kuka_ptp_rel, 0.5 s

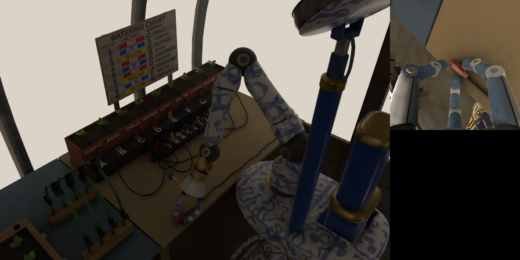R joints 9 45 57 141 20 -12 101, 277 349 27, 0 62 -79, 0 -79 -62, 30, tips 0 -24 146, 20 11 147, -19 11 147. Torso joints 489. Base. Camera -322 887 1037, 55 -57 -62, -73 -68 -1

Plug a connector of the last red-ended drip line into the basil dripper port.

PTP_REL {A1 -0.92, A2 1.59, A3 -0.97, A4 -0.23, A5 -0.35, A6 -1.30, A7 -0.52}
GRIP(11.0)
SET_thumb({thumb_x 0.0, thumb_y 7.8, thumb_z 0.8})
SET_index({index_x -6.8, index_y -4.1, index_z -0.2})
SET_middle({middle_x 6.9, middle_y -3.9, middle_z -0.2})
